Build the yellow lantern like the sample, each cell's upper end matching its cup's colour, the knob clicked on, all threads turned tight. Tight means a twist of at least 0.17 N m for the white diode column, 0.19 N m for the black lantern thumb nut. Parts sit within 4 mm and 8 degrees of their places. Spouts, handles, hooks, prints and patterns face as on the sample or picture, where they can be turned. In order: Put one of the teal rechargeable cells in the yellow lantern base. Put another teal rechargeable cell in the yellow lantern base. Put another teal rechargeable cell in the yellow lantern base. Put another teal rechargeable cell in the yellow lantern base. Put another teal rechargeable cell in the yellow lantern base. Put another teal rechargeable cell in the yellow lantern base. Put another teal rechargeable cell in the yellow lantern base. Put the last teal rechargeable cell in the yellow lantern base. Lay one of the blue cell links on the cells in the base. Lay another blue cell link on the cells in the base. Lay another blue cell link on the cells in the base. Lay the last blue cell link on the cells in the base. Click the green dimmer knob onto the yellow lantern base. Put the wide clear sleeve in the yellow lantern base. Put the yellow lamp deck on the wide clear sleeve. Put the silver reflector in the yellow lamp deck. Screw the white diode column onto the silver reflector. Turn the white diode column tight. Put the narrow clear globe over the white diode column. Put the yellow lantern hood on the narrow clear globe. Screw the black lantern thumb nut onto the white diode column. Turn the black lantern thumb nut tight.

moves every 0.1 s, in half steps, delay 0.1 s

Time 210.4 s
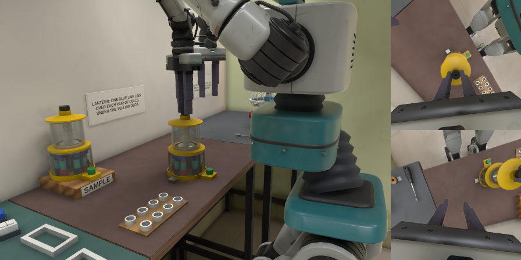C514 R518536521500600500418500443048e586472553 L497542469500600500549499413027e482449400

L498500501500610500500
L498500501502608499500
L498500501502608499500
L498500501500608500500e481526499
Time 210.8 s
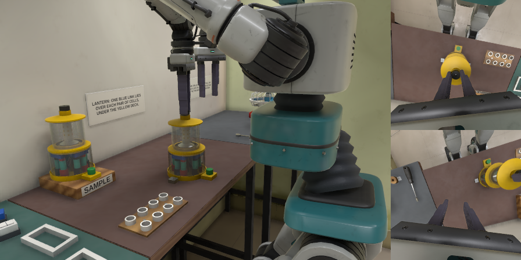C514 R518536521500600500418500443048e586472553 L497542469500600500470500405027e476457400

L498500501500608500500
L498500501502610499500
L498500501502610499500
L498500501500608500500
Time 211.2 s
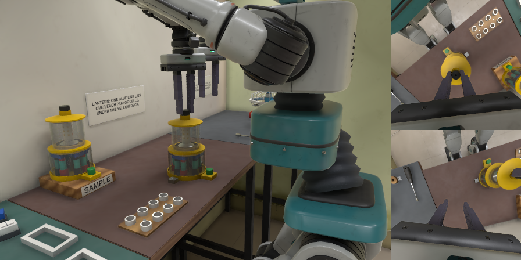C514 R518536521500600500418500443048e586472553 L497542469500600500409500458027e471463400

L498500501500608500500e491522501
L498500501499608498500
L498500501500608500500
L498500501500608500500
